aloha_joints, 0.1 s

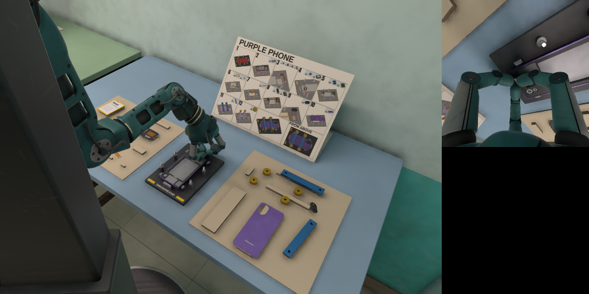R joints 38 2 90 -40 -67 -110, 326 -289 27, 7 -12 -99, 16 98 -11, 7, tips 0 -12 136, 10 6 136, -10 6 136. Torso joints 805. Base. Camera -377 -244 719, 73 -10 -68, -8 -100 6
[0.671, 0.031, 1.569, -0.707, -1.170, -1.915, 0.05, 0.000, -0.012, 0.136, 0.010, 0.006, 0.136, -0.010, 0.006, 0.136, 0.805, 0.000, 0.000, 0.000]

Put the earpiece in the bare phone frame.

[0.670, 0.029, 1.561, -0.711, -1.161, -1.906, 0.00, 0.000, -0.008, 0.133, 0.006, 0.003, 0.133, -0.005, 0.003, 0.133, 0.805, 0.000, 0.000, 0.000]
